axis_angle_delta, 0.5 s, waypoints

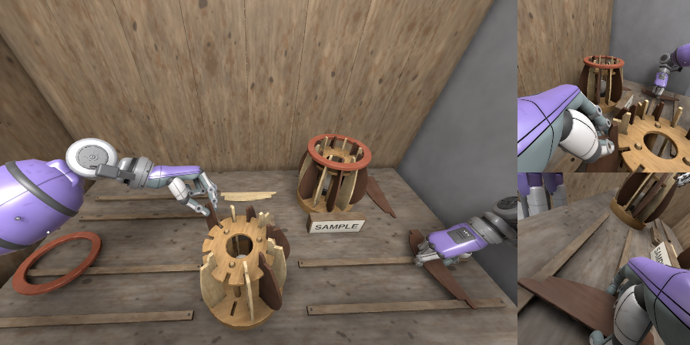R 378 -495 13, 0 0 -100, 2 100 0, 37, tips 15 12 113, 15 83 115, 6 44 74, -10 40 66. L 434 95 219, -37 -50 -78, -72 69 -11, 1, tips 15 -39 124, 24 -55 126, 6 -55 125, -10 -43 56. Base. Camera 147 -4 558, 77 -4 -64, -5 -100 0

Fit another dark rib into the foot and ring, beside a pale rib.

right position: 0.1 0.0 0.8; rotation: -0.90 0.31 -0.32 0.1; gripper: 2.1; thumb: 0.1 0.8 0.0; index: 0.1 -0.9 -0.1; middle: 0.0 0.0 -0.6; ring: 0.0 0.0 -0.5
left position: 0.0 0.0 0.0; gripper: 0.0; thumb: 0.2 -1.3 -0.5; index: -0.2 0.7 -0.3; middle: -0.1 0.6 -0.3; ring: 0.0 0.0 0.0
base: 0.0 0.0 0.0
